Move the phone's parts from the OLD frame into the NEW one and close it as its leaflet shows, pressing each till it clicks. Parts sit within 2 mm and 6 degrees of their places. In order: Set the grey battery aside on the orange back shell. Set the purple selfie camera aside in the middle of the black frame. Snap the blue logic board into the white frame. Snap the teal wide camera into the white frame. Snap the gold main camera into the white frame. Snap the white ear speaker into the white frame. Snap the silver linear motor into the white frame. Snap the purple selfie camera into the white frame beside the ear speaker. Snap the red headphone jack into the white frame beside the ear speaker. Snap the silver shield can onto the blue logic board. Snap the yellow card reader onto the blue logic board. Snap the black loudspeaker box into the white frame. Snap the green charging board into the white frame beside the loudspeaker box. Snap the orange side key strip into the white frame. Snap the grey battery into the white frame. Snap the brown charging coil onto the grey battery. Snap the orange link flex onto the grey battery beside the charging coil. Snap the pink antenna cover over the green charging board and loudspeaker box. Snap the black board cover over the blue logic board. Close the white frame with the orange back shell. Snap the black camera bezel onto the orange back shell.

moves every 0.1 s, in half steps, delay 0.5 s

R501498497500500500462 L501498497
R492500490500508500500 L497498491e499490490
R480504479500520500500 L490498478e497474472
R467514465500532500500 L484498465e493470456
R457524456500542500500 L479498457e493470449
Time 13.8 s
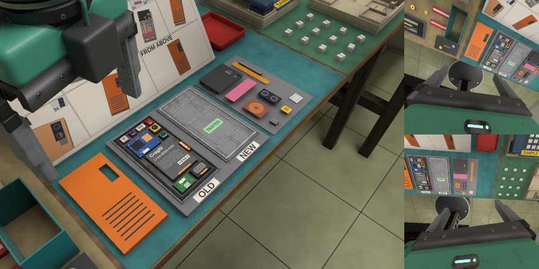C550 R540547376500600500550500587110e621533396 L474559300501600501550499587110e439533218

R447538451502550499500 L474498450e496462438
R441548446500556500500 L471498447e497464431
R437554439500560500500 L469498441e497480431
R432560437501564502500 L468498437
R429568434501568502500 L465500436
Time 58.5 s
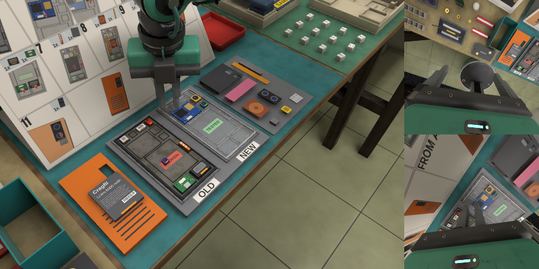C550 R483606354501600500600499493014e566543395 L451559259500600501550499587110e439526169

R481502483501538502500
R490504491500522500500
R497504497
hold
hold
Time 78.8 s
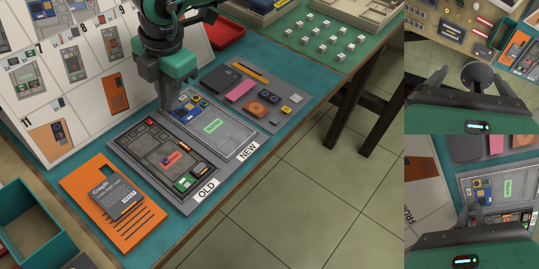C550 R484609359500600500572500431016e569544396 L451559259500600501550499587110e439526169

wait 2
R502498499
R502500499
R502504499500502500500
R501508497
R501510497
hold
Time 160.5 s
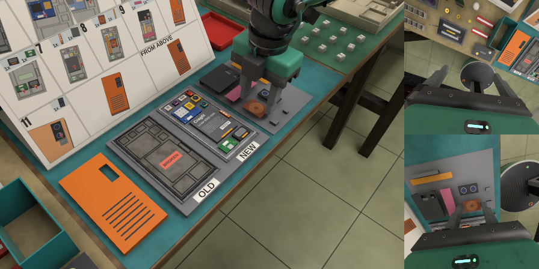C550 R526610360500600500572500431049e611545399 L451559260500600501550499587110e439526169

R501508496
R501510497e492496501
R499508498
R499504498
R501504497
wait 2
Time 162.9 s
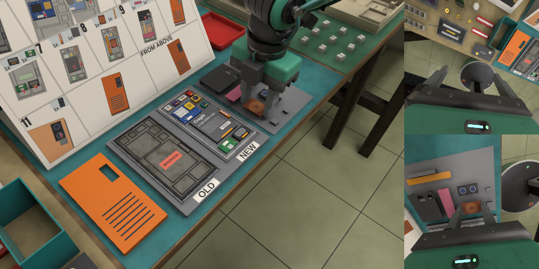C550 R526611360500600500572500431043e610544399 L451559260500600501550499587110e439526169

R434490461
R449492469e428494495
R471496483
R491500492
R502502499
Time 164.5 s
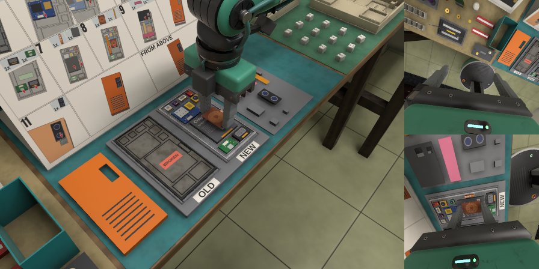C550 R506608349500600500572500431043e585544399 L451559260500600501550499587110e439526169

R502500499500500500504
hold
R502498499
R500492500
R499486498
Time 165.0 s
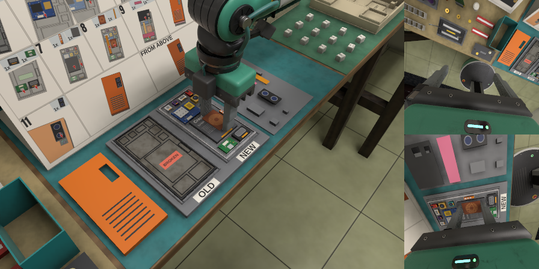C550 R506610350500600500572500431043e585544399 L451559260500600501550499587110e439526169

R501488497
hold
hold
hold
R502498499500500500473
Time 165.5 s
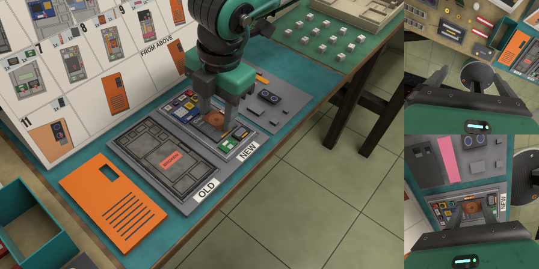C550 R506609350500600500572499431047e585544399 L451559260500600501550499587110e439526169

hold
hold
hold
R502502499
R500506500
R499508498
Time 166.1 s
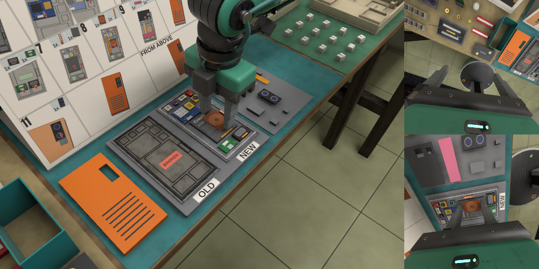C550 R507608350500600499572499431024e585544399 L451559260500600501550499587110e439526169

R501508497
R501506497503500501500
hold
R502500499
R502492499
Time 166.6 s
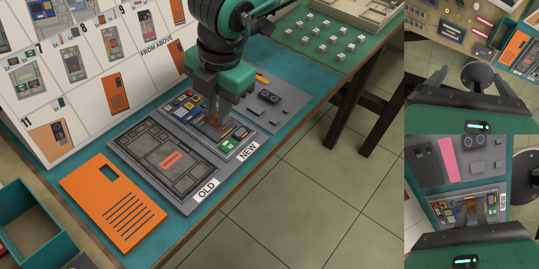C550 R506609350500600499572499431020e585544399 L451559260500600501550499587110e439526169

R502482499
R501474497
R503478497
R502488499
hold
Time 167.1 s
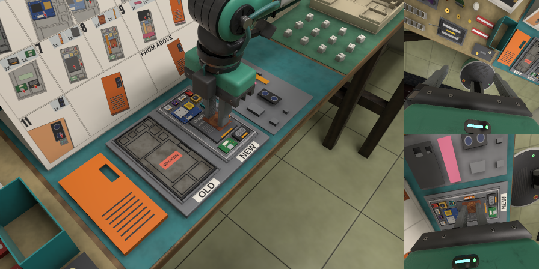C550 R506609350500600501572500431020e585544399 L451559260500600501550499587110e439526169

hold
hold
R512496517500500500540
R524496540500500500540
R535498564500500500540
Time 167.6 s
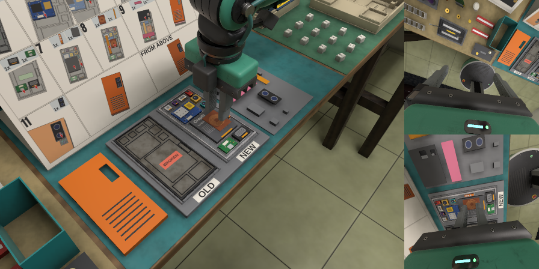C550 R506605350500600501572500431020e585543399 L451559260500600501550499587110e439526169

R541502577500500500540e573498502
R544506586500500500534e578498501
R547510587e578502499
R546514586e570506495
R543512581e559504492
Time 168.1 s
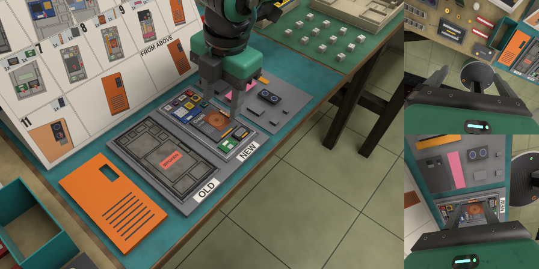C550 R511605358500600500572500431067e594543400 L451559259500600501550499587110e439526169

R534514569e544502493
R528514550
R515512526
R505506509
hold
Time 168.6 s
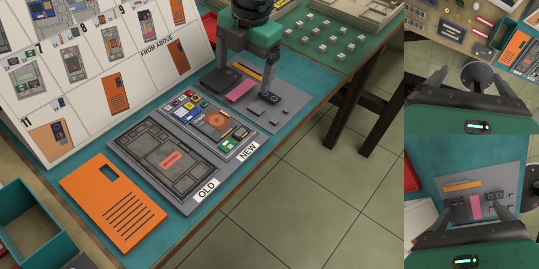C550 R523608381500600500572500431101e614543398 L451559260500600501550499587110e439526169

R501498497
hold
hold
hold
R501504496
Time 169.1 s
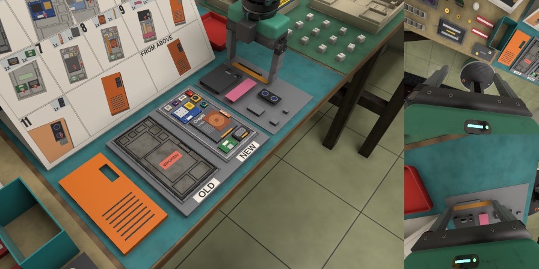C550 R526611388500600500572500431101e618544398 L451559260500600501550499587110e439526169

R501510496498502501500
R501512497
R502508499500500500500
R501504497
R501502497
R501502497
hold
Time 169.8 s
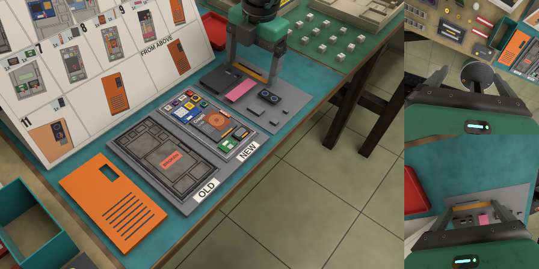C550 R526613388500600500572500430101e618544398 L451559260500600501550499587110e439526169

R499498498
hold
hold
hold
R501498497500500500497
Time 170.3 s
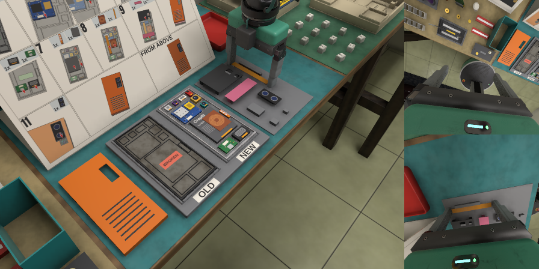C550 R526614388500600500572500431101e618545398 L451559260500600501550499587110e439526169

hold
R501498497500500500497
hold
R502498499500500500497
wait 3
R501492497
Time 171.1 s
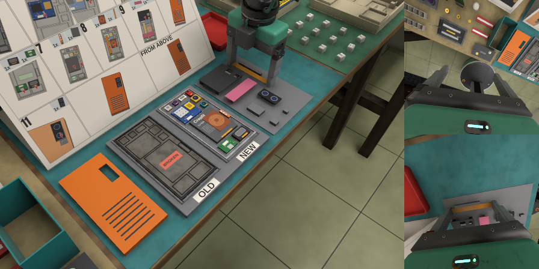C550 R526614388500600500572500431096e618545398 L451559260500600501550499587110e439526169

R501486497
R499476498
R498470494
R489476474
R475488452
R461494429
R452494411e424496511
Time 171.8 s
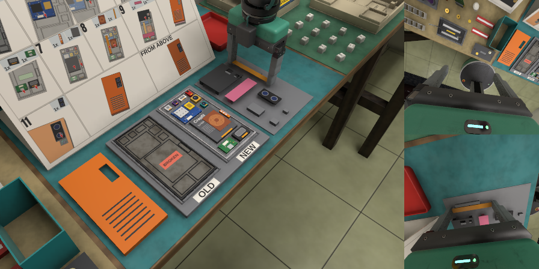C550 R526612388500600500572500430096e618544398 L451559260500600501550499587110e439526169

R447492400e410494508
R443492397e399498503
R446494398e398500499
R450494405
R458496421
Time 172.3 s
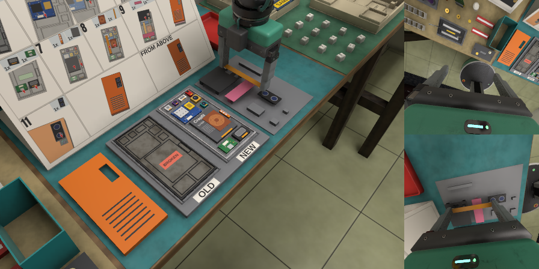C550 R520608377500600500572500430096e612544399 L451559260500600501550499587110e439526169

R468498439
R484500465
R496504489
hold
hold
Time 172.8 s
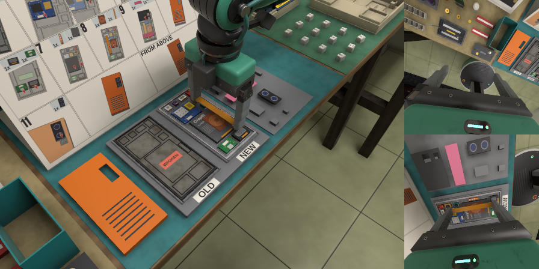C550 R505607350500600500572500430096e587543399 L451559260500600501550499587110e439526169

hold
hold
hold
R502502499500498500500
R502506499
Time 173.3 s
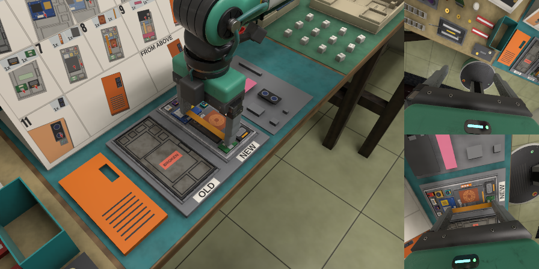C550 R502608344500600500572500430096e578544398 L451559260500600501550499587110e439526169

R501508497
R501506497
R502504499
R502502499
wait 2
R502500499500500500514
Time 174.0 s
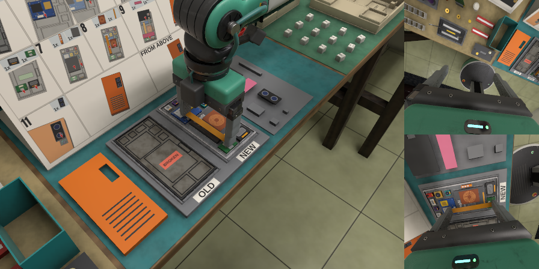C550 R502609344500600500573500431096e578545398 L451559260500600501550499587110e439526169

R502500499500500500504
R500496500
R502488499
R502486499
R501490497
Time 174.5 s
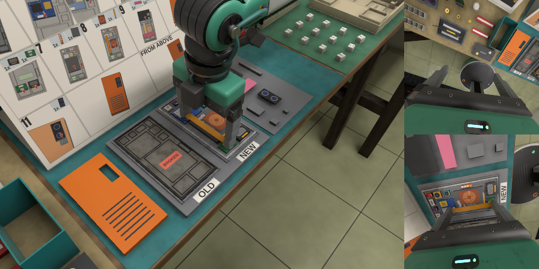C550 R502610344500600500573500431101e578545398 L451559259500600501550499587110e439526169

R501496497
hold
hold
R502498499500500500472
hold
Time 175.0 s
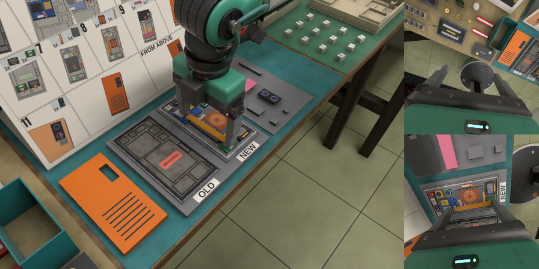C550 R502608344500600500573500431100e578544398 L451559260500600501550499587110e439526169

hold
hold
R499502498
R499506496
R499510496
R501510497
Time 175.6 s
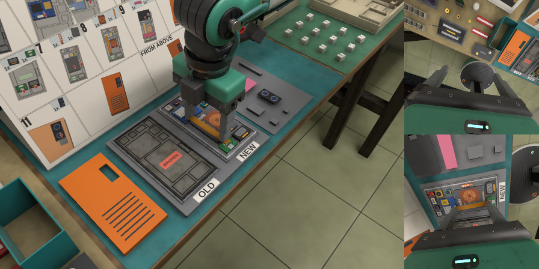C550 R502608344500600500573500431072e578544398 L451559260500600501550499587110e439526169

R501506497
hold
R501500497
R501492497
R501482497
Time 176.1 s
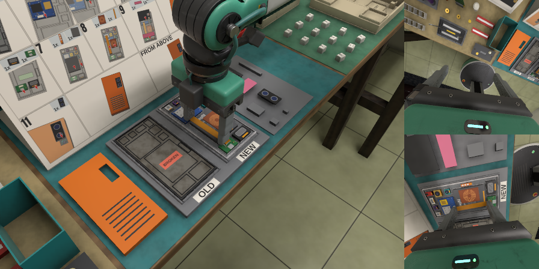C550 R501610344500600500573500431072e577545398 L451559259500600501550499587110e439526169

R502474499
R502478499e498486501
R502488499
hold
hold
hold
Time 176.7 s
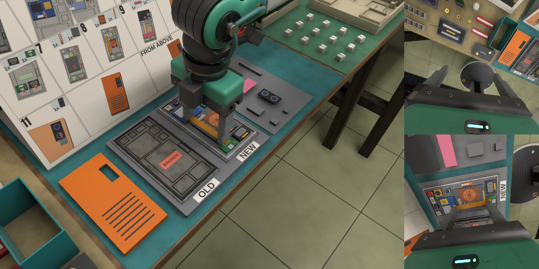C550 R501607344500600500573500431072e577544398 L451559260500600501550499587110e439526169

R504502499502498499529
R506504500502496499500
R506506500500496500500
R504506499
hold
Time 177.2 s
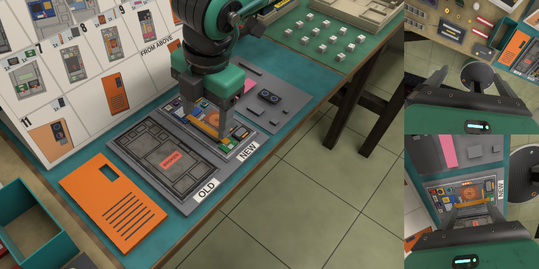C550 R501605344500600500573500431072e577542398 L451559260500600501550499587110e439526169

hold
hold
hold
hold
R501506502500504500500
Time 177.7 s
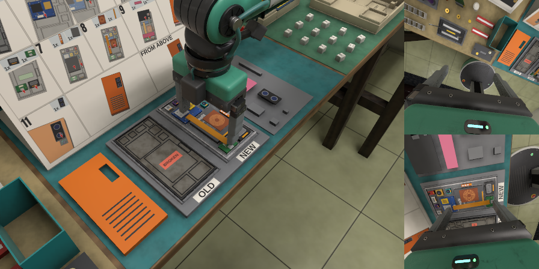C550 R502607344500600500574500433101e578543398 L451559260500600501550499587110e439526169

R499512504500506500500
R501512502
R502506499
R502504499
R502502499
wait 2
R502500499500500500497
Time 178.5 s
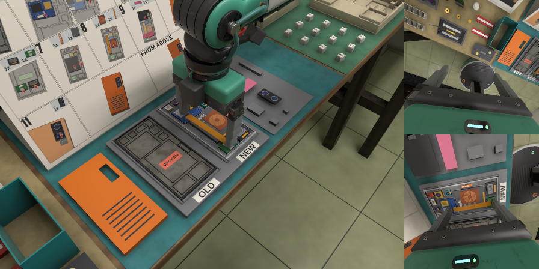C550 R502609345500600500572500431101e578544398 L451559260500600501550499587110e439526169

R502500499500500500496
hold
R502500499500500500497
hold
hold
